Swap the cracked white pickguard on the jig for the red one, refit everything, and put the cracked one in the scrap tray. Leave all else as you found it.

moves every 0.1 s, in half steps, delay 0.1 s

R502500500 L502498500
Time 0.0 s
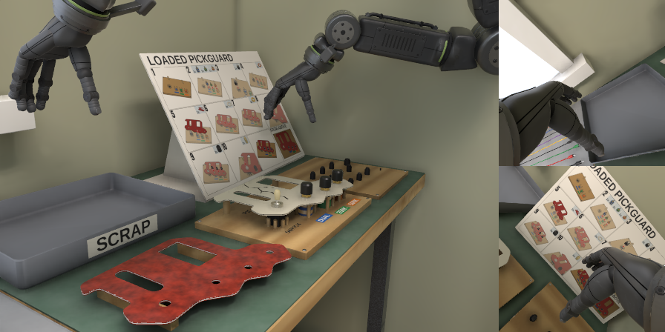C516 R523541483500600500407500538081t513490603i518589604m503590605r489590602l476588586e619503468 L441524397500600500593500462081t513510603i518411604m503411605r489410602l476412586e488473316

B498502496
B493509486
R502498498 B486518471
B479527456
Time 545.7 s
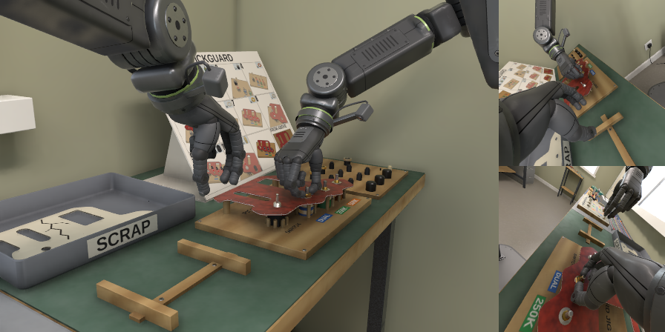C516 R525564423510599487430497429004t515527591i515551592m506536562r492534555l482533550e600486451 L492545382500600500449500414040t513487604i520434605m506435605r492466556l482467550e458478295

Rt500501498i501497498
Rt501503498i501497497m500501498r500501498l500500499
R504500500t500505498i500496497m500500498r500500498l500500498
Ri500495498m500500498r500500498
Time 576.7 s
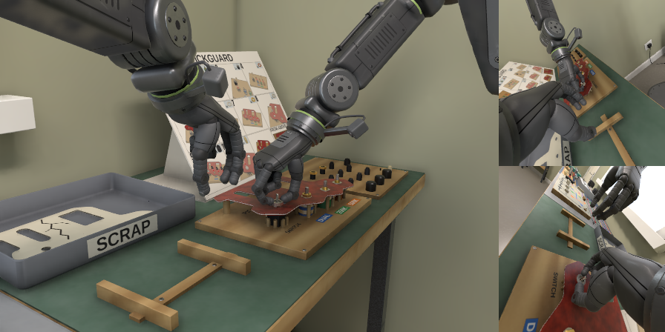C516 R512564412494600496414493449006t514526590i515552591m505537553r492534548l482535544e585472447 L492545382500600500449500414040t513487604i520434605m506435605r492466556l482467550e458479295

R506496499500438500500t500498500
R506496499500422500500
R502498500500398502500m500500501
R500500502498376502500i499501500m500500504r500500503l501499502
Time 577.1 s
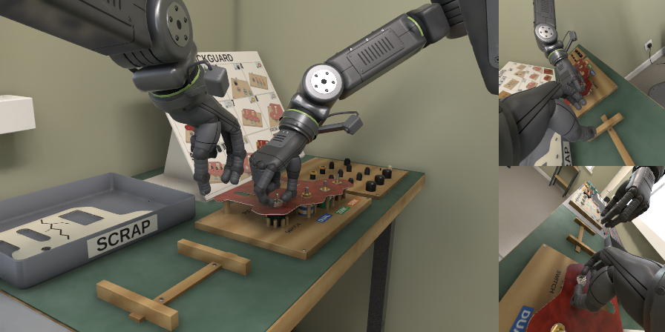C516 R513564412496600495431494428010t513523590i515555591m505536554r492533549l481534544e592488448 L493545382500600500449500414040t513487604i520434605m506435605r492466556l482467550e458479295

R500502500496360502500i499502501m500500505l501498503e396542437
R502500498496370502500t501504500i500497501m500501507r500500506l501499505e386514434
R502498496496410502500t501502499i500498500
R502496496498466500500t501505498i501495498m500500501r500501501l500501501
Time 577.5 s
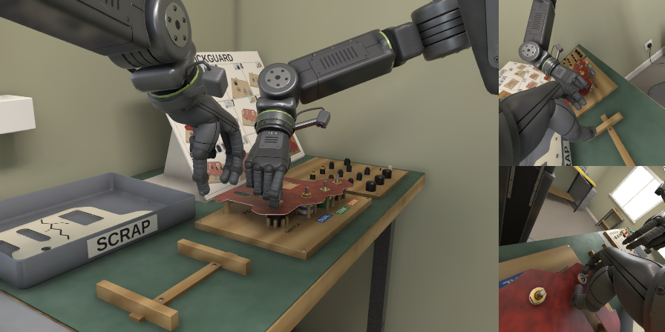C516 R512565412499600493490493401010t514523590i514556592m505536559r492533553l482532548e581496441 L492545382500600500449500414040t513487604i520434605m506435605r492466556l482467550e458479295

R504496500502536500500t501508497i501492496m500500497r500500497l500500498
R504496500502592498500t501506498i501495498m500500497r500500497e577484548
R506494499502626500500i501496499m500500497r500500498l501500498
R506494497500636500500t501506498i501495498m500500497r500500498l501501498
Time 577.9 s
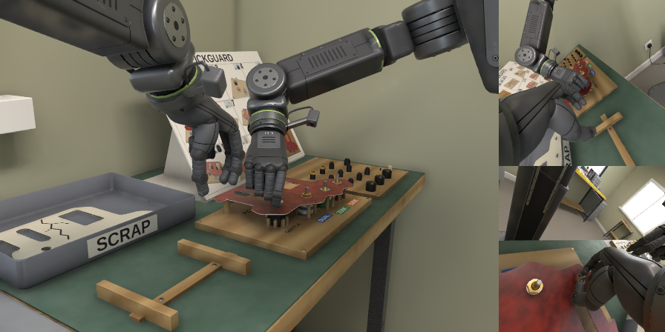C516 R512564412499600493490493401005t514526590i515552590m505537559r492533553l482532548e581495441 L492545382500600500449500414040t513487604i520434605m506435605r492466556l482467550e458479295

R506494497498624502500t501507498i501494498r500500498e564442541
R504496496496606502500t501507497i501493497m500500497r500500498l500500498
R502498496496592504500t501506497i501494497l500500499e469374505
R506498501496568504500t500503499i500497499m500500499
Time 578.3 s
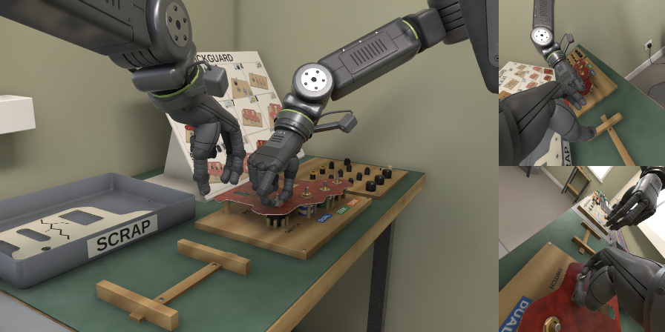C516 R512564413496600496431495428005t514527590i515552591m505537556r492534550l483533545e592487448 L492545382500600500449500414040t513487604i520434605m506435605r492466556l482467550e458479295

Rt501500500i500501500m500500502r500500501l500500501
R504496498498504502500t501500500i500502500m500500502
R502496496500472500500t500498500i500502500e559594514
R504496496500448500500t500498500i500503500
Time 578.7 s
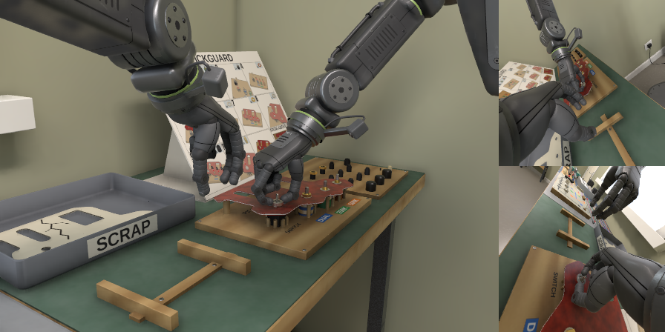C516 R512564412494600496414493450007t514526590i515553591m505536556r492533551l482533546e586473447 L492545382500600500449500414040t513487604i520434605m506435605r492466556l482467550e458479295

R506494499500436500500
R504496498500418500500
R500500502500394502500m500500501
R498502502498372502500t500499500m500500503r500500502l500500501e419554449
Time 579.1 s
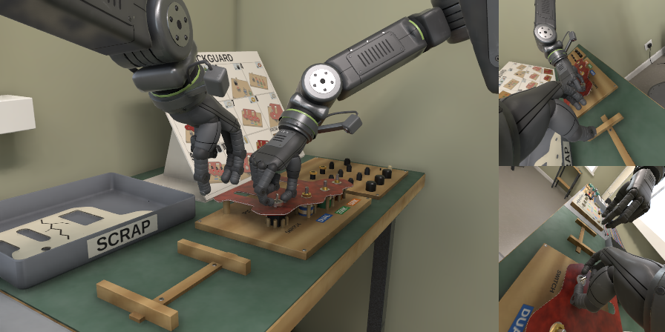C516 R513564412496600495433494426010t514524590i515556591m505537556r492533551l482533546e593490448 L493545382500600500449500414040t513487604i520434605m506435605r492466556l482467550e458479295

R500502500496360502500m500500504r500501503l500500503
R502498496496378502500t501503501i500496501m500500505r500500504l500500504e390508438
R504496496498418502500t501503500i500498500m500500503
R504496498500482500500t501506498i500496498m500500499r499500499l500500499
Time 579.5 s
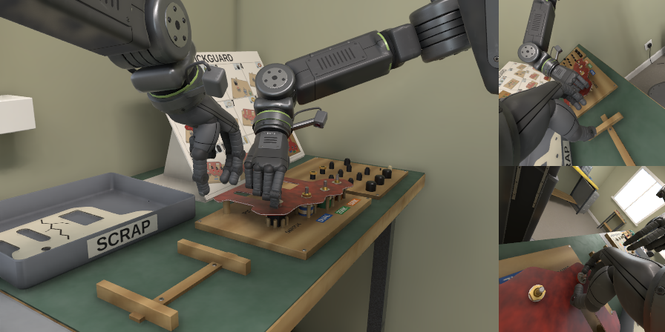C516 R512565412500600493493493401010t514523590i515556591m505536561r492534554l482533549e580497440 L492545382500600500449500414040t513487604i520434605m506435605r492466556l482467550e458479295

R504496500500548500500t501508496i501494496m500500497e539492526
R504496500502600498500t500505498i500496498r500500497l501500498
R506494497502630500500m500500497r500500498l501501498e600470559
R507492495500632500500t500504498i500496499r500500498
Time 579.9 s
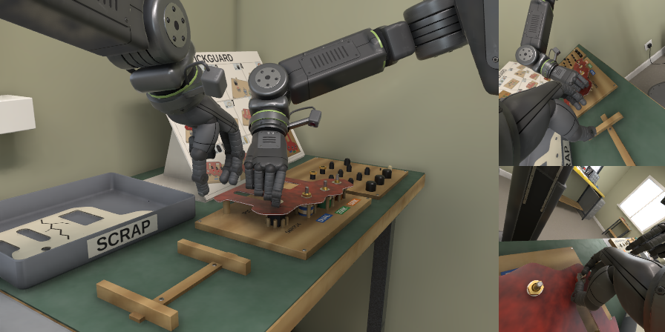C516 R512564412499600493487493401005t515527589i515553590m505536559r491534553l482533548e581495441 L492545382500600500449500414040t513487604i520434605m506435605r492466556l482467550e458479295

R506494497498616502500t501506498i501495499m500500497r500500498l500500498e560442538
R504496496496598504500t501506497i501495498r500500498l500500498
R502498498498584504500t502508497i501493498m500500497r500500498
R504498500498566504500t501504499i501496499m500500499r500500499e450384495
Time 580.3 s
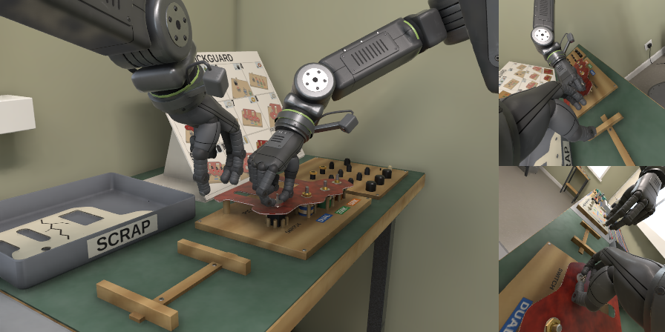C516 R512564412497600496435495424005t514527590i515553590m505536556r492534551l482534546e592488448 L492545382500600500449500414040t513487604i520434605m506435605r492466556l482467550e458479295

R506498501t500499500i500501500m500500501r500500501l500500501e455414489
R504498498496506502500m500500502
R503498494498474500500t499498500i499502500e545586509
R505496494498450500500t500498500i500502500
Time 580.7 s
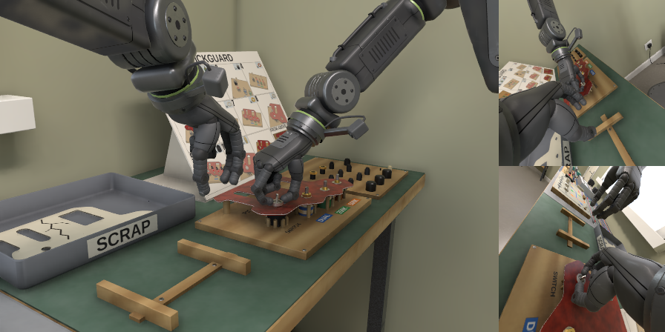C516 R512564413494600497414493450007t514526590i515553590m505536556r492534550l482534546e587474448 L492545382500600500449500414040t513487604i520434605m506435605r492466556l482467550e458479295

R507494495498434500500i500502500
R504494498498416500500i500501500
R500498500498392500500t500499500m500500501r500500501
R498500502498372502500i499501501m500500503r500500502l500500501e415548451
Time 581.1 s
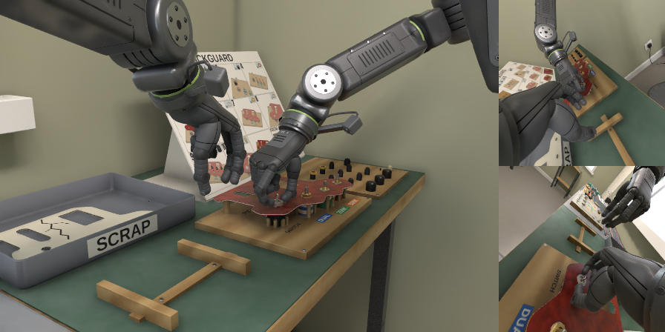C516 R513564412496600495428494431010t514524590i515555590m505536557r492534551l482534546e593490448 L493545382500600500449500414040t513487604i520434605m506435605r492466556l482467550e458479295

R500502500498358502500t500499500m500500504r500501503
R502498496496378504500t501503500i500497501m500500505r500500504l500499504e392510438
R502496496498418502500t501503500i500498500m500500503
R504496498500482500500t501506499i501495498m500500499r500500499l501500501
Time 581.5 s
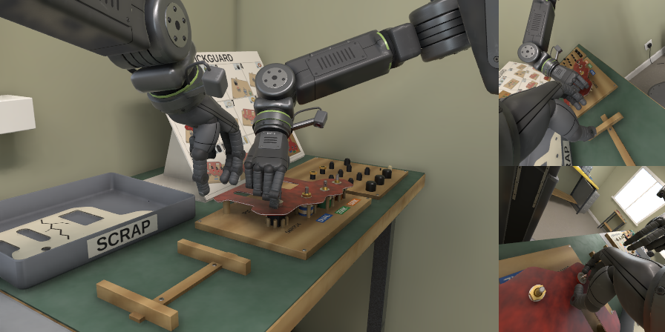C516 R512565413500600493493493400010t514523590i514556591m505536561r492534554l482533548e580497440 L492545382500600500449500414040t513487604i520434605m506435605r492466556l482467550e458479295

R504496500502548500500t501508497i501493496m500500497l501500498e539492526
R504496500502600498500t501505498i501495498
R506494497500630500500m500500497r500500498l500500498e602474559
R507492495498632500500t501505498r500500498l500500498
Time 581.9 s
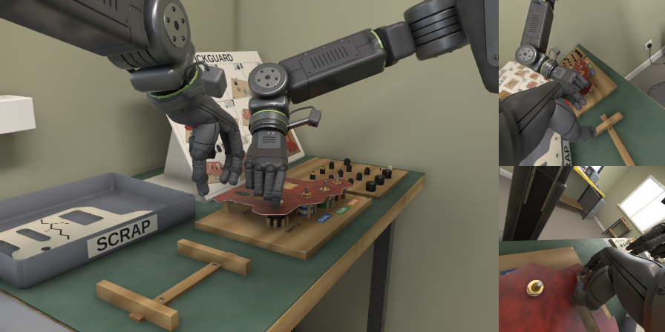C516 R512564412499600494487494401005t514527590i515553590m506536559r492534553l482533548e581496441 L492545382500600500449500414040t513487604i520434605m506435605r492466556l482467550e458479295

R507494495498616502500t501506497i501495498m500500497r500500498e562448539
R504496496498594504500i501494498r500500498l501501498e531430527
R502498500498582504500t501508496i501492497m500500497r500500498
R504498500498566504500t501505498i501495498m500500499r500500499l500500499
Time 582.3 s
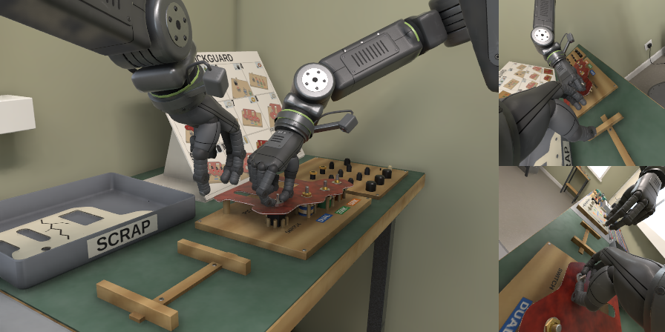C516 R512564412496600496431495428005t514527590i515553590m506536556r492534551l482533546e593488448 L492545382500600500449500414040t513487604i520434605m506435605r492466556l482467550e458479295

R506498501496542502500t500501500i500499500m500500501r500500501l500499501
R506498499498514502500t500499500i500501500
R504498496498482500500t500499500i500502500l500500501
R504496496500458500500t500498500i500503500
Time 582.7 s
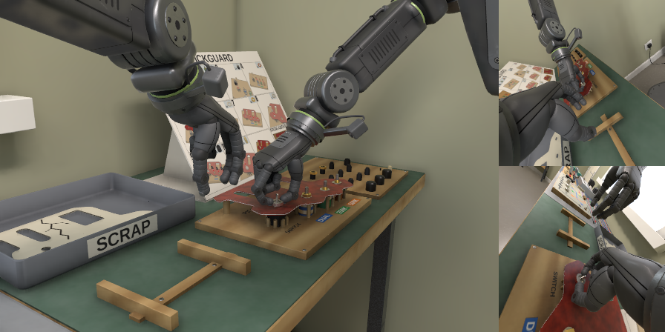C516 R512564413494600497414493449006t514526590i515552591m506536556r492534550l482533545e588476448 L492545382500600500449500414040t513487604i520434605m506435605r492466556l482467550e458479295

R505494494498440500500
R505494494498430500500
R502498498498408502500t500499500m500500501e474568475
R498500502498384502500t500499500m500500503r500500502l500500501
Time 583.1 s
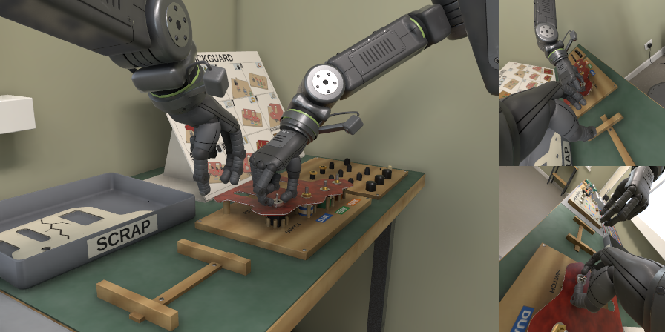C516 R513564412496600495429494430009t514524590i515556591m506536556r492534551l482533546e593488449 L492545382500600500449500414040t513487604i520434605m506435605r492466556l482467550e458479295

R498502502498364502500t500498500i499501500m500500504r500500503l500500502
R500500496496362502500t501502501i500498501m500500505r500500504l500499504e382520431
R503498494496396502500t501501500i500499500
R504496496498446502500t501505499i501496499m500500501r499500500l500500501
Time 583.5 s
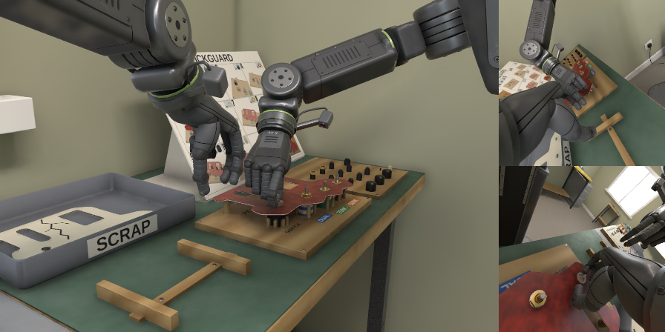C516 R512565413499600493485493401011t514523590i514556591m506536561r492534554l482533548e582496442 L492545382500600500449500414040t513487604i520434605m506435605r492466556l482467550e458479295

R504496500500518500500t501508497i501493497m500500497r500500498l501500498
R504496502502578500500t501509497i501492497e564488541
R506494501502618498500m500500497r500500498l501500498
R506494497502636500500t501508497i501493497m500500497r500500498l501500498e598454558
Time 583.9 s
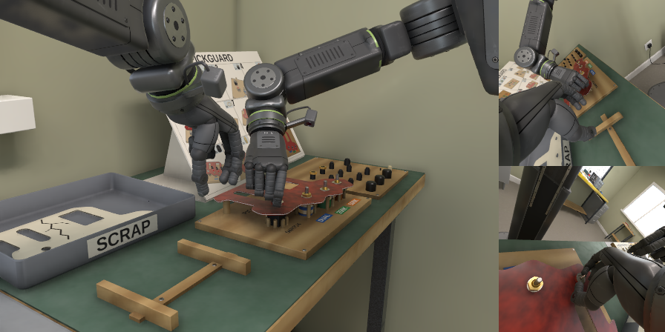C516 R512564412500600492495492400005t515526590i515553590m506536560r492534553l482533548e579495440 L492545382500600500449500414040t513487604i520434605m506435605r492466556l482467550e458479295

R507494495500628500500r500500498
R506496497498612502500i501492497m500500497r500500498l500500498
R502498496496596504500t501508496r500500498l500500498e487392511
R504498500496576504500t501505498i501496498m500500499r500500499l500500499
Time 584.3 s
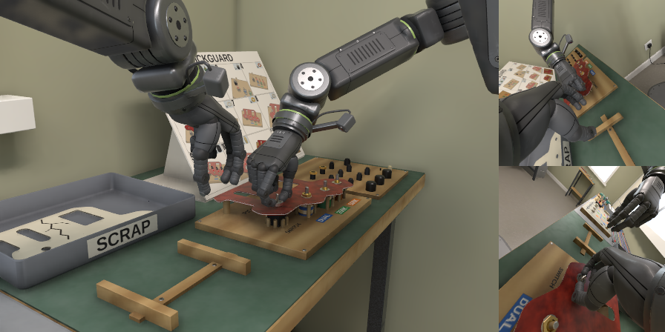C516 R512564413497600496434495425005t514527590i515553591m506536556r492533551l483533546e591488448 L492545382500600500449500414040t513487604i520434605m506435605r492466556l482467550e458479295

R504498502496548504500t500501500i500500499m500500501r500500501l500500501
R504500504t500499500i500502500m500500502
Ri499502500
Rt500498500i499503501
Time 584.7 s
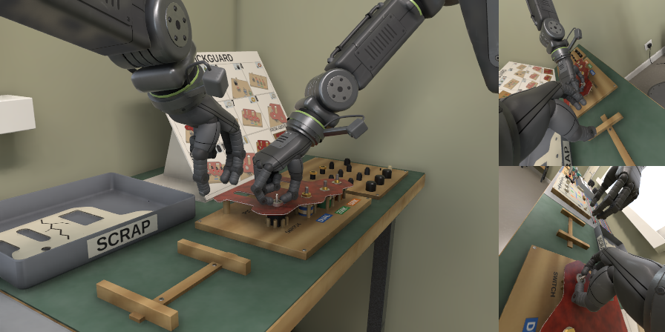C516 R512564413494600496413493450006t514526590i515553590m506536556r492533551l482533546e585472447 L492545382500600500449500414040t513487604i520434605m506435605r492466556l482467550e458479295

Rt500497500i500503500
Rt500496501i500503500
Rt500497500m500500502r500500501l500500501
Rt500498500i499502501m500500503r500500502
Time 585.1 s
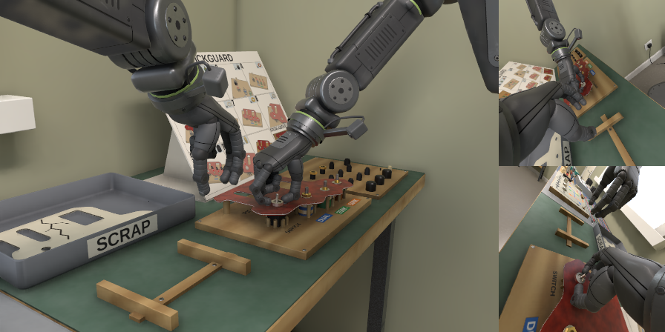C516 R512565413494600496413492451011t514523590i515556590m506536557r492533551l482533546e585472447 L492545382500600500449500414040t513487604i520434605m506435605r492466556l482467550e458479295

Rm500500503l500500501
R502498496500498500500t501501500i500499501m500500504r499501503l500500503
R504498496502480500500t501503500i500498500m500500502
R506494497502458500500t500501500i500499500
